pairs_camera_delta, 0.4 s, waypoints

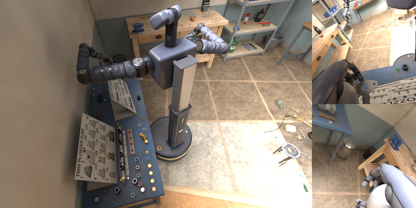R 320 -609 1542, 4 63 78, -86 -37 35, 18, tips 15 24 124, 15 70 125, 6 43 74, -10 41 66, -21 39 59. L -395 -305 1235, 15 72 68, -83 47 -31, 18, tips 17 -24 107, 17 -69 108, 6 -45 62, -10 -42 56, -22 -42 51. Base. Camera 1860, -4 -63 -77

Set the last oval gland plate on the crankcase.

R: position x=+1 y=+0 z=+1 rotation rx=-0.1 ry=+0.1 rz=-0.1 grip=-1 thumb thumb_x=+0 thumb_y=+0 thumb_z=+0 index index_x=+0 index_y=-1 index_z=+0 middle middle_x=+0 middle_y=+0 middle_z=+0 ring ring_x=+0 ring_y=+0 ring_z=+0 little little_x=+1 little_y=+0 little_z=-1 | L: position x=+60 y=-40 z=+58 rotation rx=+1.0 ry=+21.4 rz=+25.4 grip=-15 thumb thumb_x=+0 thumb_y=-4 thumb_z=-2 index index_x=+1 index_y=+6 index_z=-2 middle middle_x=+0 middle_y=+0 middle_z=+0 ring ring_x=+0 ring_y=+1 ring_z=+1 little little_x=+1 little_y=+1 little_z=+1
